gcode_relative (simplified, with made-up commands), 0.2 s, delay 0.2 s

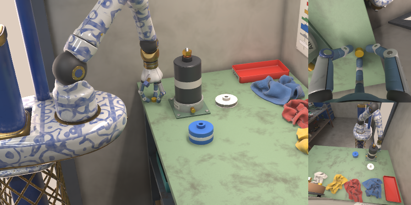R 372 278 14, 1 1 -100, -58 81 0, 34, tips 0 -26 146, 22 12 146, -22 12 146. Base. Camera 115 -1351 926, 14 86 -49, 98 -19 -7

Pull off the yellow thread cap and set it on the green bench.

G91 G1 X2.0 Y-4.0 Z31.7 A0.0 B0.0 C-4.3 S41.0
M100 (thumb) 0.0 -3.5 -0.1
M100 (index) 2.3 1.7 -0.3
M100 (middle) -2.8 1.7 0.0
